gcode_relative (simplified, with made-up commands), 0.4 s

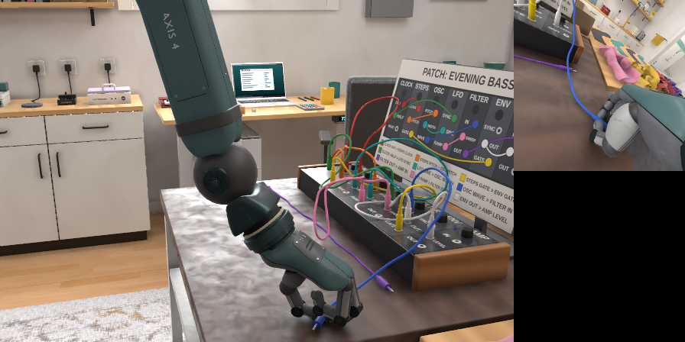R 416 -428 815, 11 6 -99, 47 -88 0, 0, tips 17 37 105, 19 55 107, 6 44 68. Camera -10 -821 1188, 61 75 -28, 77 -63 -1

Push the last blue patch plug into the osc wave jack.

G91 G1 X0.6 Y0.3 Z15.2 A-0.4 B-1.0 C-0.7 S0.0
M100 (thumb) -0.5 -3.2 2.8
M100 (index) -1.4 2.8 2.7
M100 (middle) 0.1 0.1 -2.8
